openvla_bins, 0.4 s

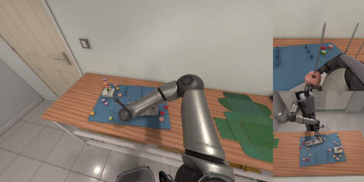R -44 93 637, -36 19 91, 81 -43 41, 12, tips 14 22 104, 12 56 105, 6 38 53, -8 36 47. Base. Camera 636, 0 -70 -71

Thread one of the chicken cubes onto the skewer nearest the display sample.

128 127 128 128 128 128 56 129 113 131 127 143 131 128 128 128 128 128 128 128 128 128
